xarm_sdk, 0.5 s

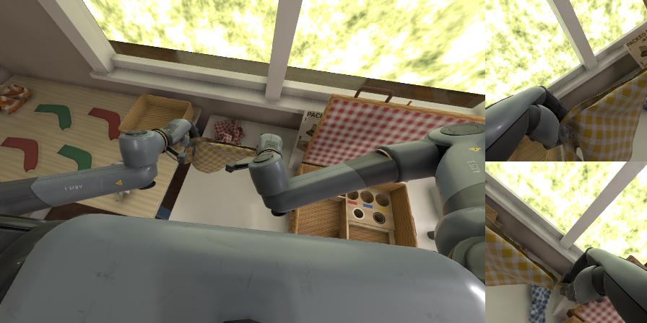R 412 -34 1083, 20 -3 -98, 97 -12 20, 0, tips 16 46 122, 24 53 126, 6 47 123, -14 43 56. L 438 209 1082, 18 -13 -98, -97 12 -19, 0, tips 17 -40 123, 24 -56 125, 6 -54 124, -14 -43 57. Base. Head 6 63. Camera 113 6 1601, 45 5 -89, 10 -99 0
right.set_servo_cartesian([412.2, -34.2, 1083.3, 168.4, 0.4, 82.6])
right.set_gripper_position(0)
right.move_thumb(15.6, 46.3, 122.2)
right.move_index(24.0, 52.7, 125.6)
right.move_middle(5.6, 46.7, 123.4)
right.move_ring(-13.5, 42.7, 56.4)
left.set_servo_cartesian([437.7, 209.2, 1082.4, -168.8, -5.9, -98.3])
left.set_gripper_position(0)
left.move_thumb(16.7, -39.8, 122.6)
left.move_index(24.3, -56.1, 124.5)
left.move_middle(5.6, -54.5, 124.0)
left.move_ring(-13.5, -42.8, 56.7)
base.move(0.0, 0.0, 0.0)
head.move(5.8, 62.9)

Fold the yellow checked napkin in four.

right.set_servo_cartesian([412.1, -34.1, 1083.3, 168.4, 0.4, 82.6])
right.move_thumb(21.9, 76.0, 105.6)
right.move_index(22.0, 30.6, 115.6)
right.move_middle(5.6, 33.4, 114.6)
right.move_ring(-13.3, 42.0, 57.1)
left.set_servo_cartesian([437.5, 209.3, 1082.2, -168.7, -6.0, -98.3])
left.move_thumb(19.1, -56.4, 115.7)
left.move_index(23.3, -47.0, 121.5)
left.move_middle(5.6, -47.0, 120.4)
left.move_ring(-13.3, -42.1, 57.2)
